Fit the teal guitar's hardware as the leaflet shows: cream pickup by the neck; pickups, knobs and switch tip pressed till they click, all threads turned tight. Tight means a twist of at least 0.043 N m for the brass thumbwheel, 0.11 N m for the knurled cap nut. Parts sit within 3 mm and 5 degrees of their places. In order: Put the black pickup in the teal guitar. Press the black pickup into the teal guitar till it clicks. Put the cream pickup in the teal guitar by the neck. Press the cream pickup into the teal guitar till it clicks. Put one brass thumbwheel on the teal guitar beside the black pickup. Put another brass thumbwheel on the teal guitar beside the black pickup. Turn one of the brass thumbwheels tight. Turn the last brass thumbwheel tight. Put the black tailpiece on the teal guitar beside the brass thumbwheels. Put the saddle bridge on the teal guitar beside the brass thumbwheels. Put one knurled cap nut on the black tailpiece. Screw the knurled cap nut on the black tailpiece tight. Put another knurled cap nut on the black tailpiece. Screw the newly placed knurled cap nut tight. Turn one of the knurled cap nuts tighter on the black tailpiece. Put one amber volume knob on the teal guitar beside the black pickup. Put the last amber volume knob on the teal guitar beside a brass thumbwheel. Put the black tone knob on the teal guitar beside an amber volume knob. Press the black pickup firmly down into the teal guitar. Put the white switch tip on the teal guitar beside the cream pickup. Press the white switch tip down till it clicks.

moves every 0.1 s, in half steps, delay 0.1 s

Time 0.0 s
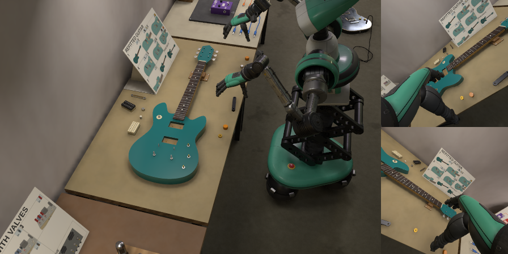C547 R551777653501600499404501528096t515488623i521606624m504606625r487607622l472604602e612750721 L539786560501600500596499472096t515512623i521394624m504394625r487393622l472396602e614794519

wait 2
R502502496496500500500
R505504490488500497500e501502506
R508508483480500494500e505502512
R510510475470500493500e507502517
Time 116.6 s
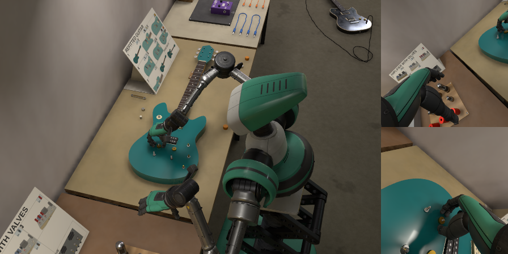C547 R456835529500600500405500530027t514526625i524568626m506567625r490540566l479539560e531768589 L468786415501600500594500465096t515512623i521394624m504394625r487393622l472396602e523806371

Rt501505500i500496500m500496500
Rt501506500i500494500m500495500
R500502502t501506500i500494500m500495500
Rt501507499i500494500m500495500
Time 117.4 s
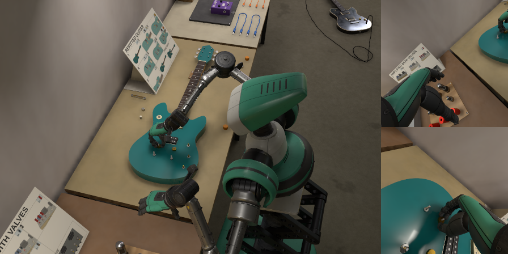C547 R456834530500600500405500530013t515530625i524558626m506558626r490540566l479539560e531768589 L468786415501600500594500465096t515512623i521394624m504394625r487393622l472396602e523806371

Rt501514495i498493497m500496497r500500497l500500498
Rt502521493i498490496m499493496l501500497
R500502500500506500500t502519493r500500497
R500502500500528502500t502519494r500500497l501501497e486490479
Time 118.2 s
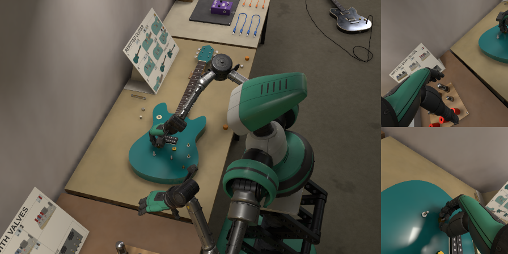C547 R456835530500600500423500564009t512533624i524556625m506557625r491540559l479539554e525767581 L468786415501600500594500465096t515512623i521394624m504394625r487393622l472396602e523806371

R500500502500562500500t506518495m500493497r500501498l500501498
R500502502500562502500
R502502502500564502500t510517495i498493498m500492496r499501498l500501498e472510449
R502504502500564500500t510511497i499498500m500494497r499501499l500501499
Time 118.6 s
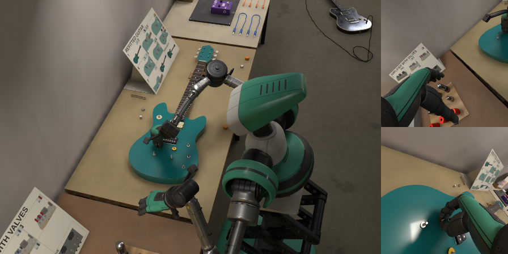C547 R456834530499600500451500587000t512539623i523552624m506557625r491541558l479540552e521768574 L468786415500600500594500465096t515512623i521394624m504394625r487393622l472396602e523806371

R502508500500562498500t504508497i499497499r499502500
R502508500500562498500t504510497i499497499
R502508500500556500500
R502508500500534500500t506512496i499496499m499492497r500501499
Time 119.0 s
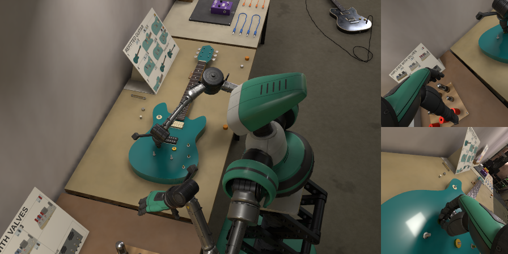C547 R456834530499600500497500600000t510540623i523552624m506558625r490542557l478541551e516772563 L468786415501600500594499465096t515512623i521394624m504394625r487393622l472396602e523806371

hold
hold
hold
R502504500i499496498
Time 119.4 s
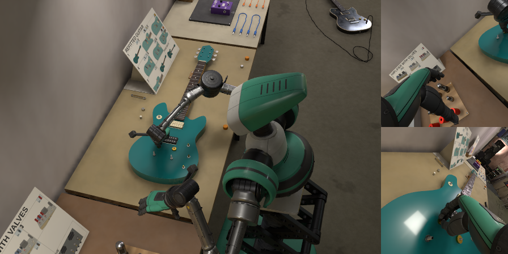C547 R456834530499600501502499600000t510540622i523551624m506557625r490543557l478541551e515773562 L468786415501600500594500465096t515512623i521394624m504394625r487393622l472396602e523806371

R502498500t506508497i499499499m500495497r500500501l500500501e502490498
R502478500498498498500t505497500i501507501m501503499r500498503l500500503e506472497
R504456500498492498500t505487502i501512501m501510500r500498507l501498507e512454499
R506448499500466500500t503486502i501515501m500512501r500498508l500499504e522448520
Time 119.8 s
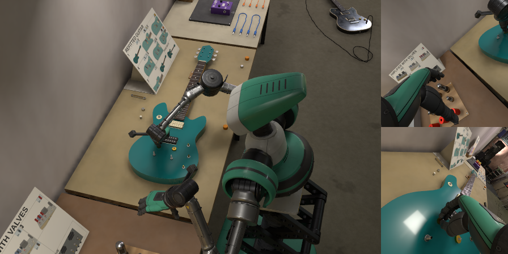C547 R456832530500600500501500600004t514538623i524555625m506558624r490542559l478541553e515771562 L468786415501600500594499465096t515512623i521394624m504394625r487393622l472396602e523806371

R510462497500436500500e528458545
R512478497500416498500r500500502l500500502e538466566
R514490497500410498500t500499500i499501500m500499500r500500501e540474568
R514498497500408498500m500499500
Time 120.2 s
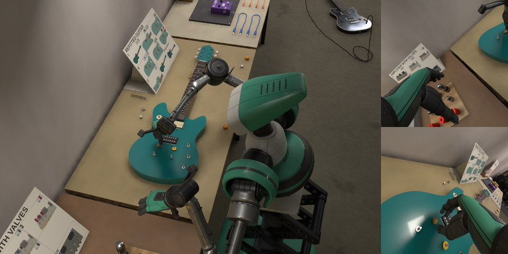C547 R458825529500600500451500587028t515525624i524568625m506568625r490540566l478540558e523760572 L468786415501600500594499465096t515512623i521394624m504394625r487393622l472396602e523806371

R514502495500408498500i500499500
R514500495500408498500l501499501
R514502497500410500500e552510573
R514500497498410500500e552514567
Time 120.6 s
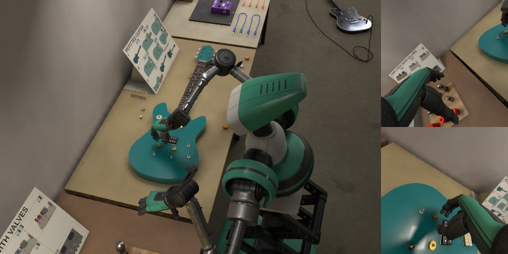C547 R461825528500600501412500547027t515526624i524568625m506568625r490540566l479539559e530761583 L468786415501600500594500465096t515512623i521394624m504394625r487393622l472396602e523806371

R514500497498408498500e554522567
R514502497498408498500e547532558
R514504497500408498500e540532548
R514504497500408498500
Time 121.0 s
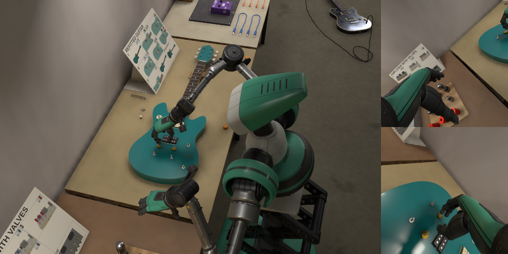C547 R464825527500600501401500486027t515526624i524567625m506568625r490540566l479539560e540764596 L468786415501600500594500465096t515512623i521394624m504394625r487393622l472396602e523806371

R512500497498408498500
R512500497498408498500
R512500497498408498500
R514502497498408496500
